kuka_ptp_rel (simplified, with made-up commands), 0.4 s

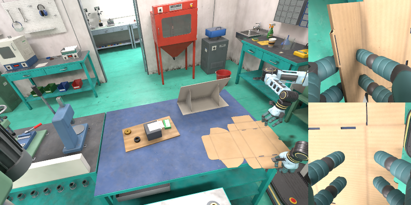R joints 87 39 -86 124 -105 92 85, 412 -86 94, 25 0 -97, -97 0 -25, 34, tips 19 -25 131, 19 25 131, -19 25 131, -19 -25 131. L joints 107 51 -120 101 -71 62 -51, 482 195 35, -1 -25 -97, -3 -97 25, 0, tips 19 2 129, 19 -12 129, -19 -9 129, -19 5 129. Torso joints 672. Base. Camera 1070 717 936, 9 -81 -58, -99 -2 -13

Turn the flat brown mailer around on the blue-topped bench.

R: GRIP(34.1)
L: PTP_REL {A1 0.47, A2 0.74, A3 0.16, A4 0.07, A5 0.24, A6 0.75, A7 -0.56}
L: SET_thumb({thumb_x 0.3, thumb_y 16.6, thumb_z 9.0})
L: SET_index({index_x 0.0, index_y -28.2, index_z 15.0})
L: SET_middle({middle_x 0.0, middle_y -25.5, middle_z 13.9})
L: SET_ring({ring_x 0.0, ring_y 28.2, ring_z 17.2})
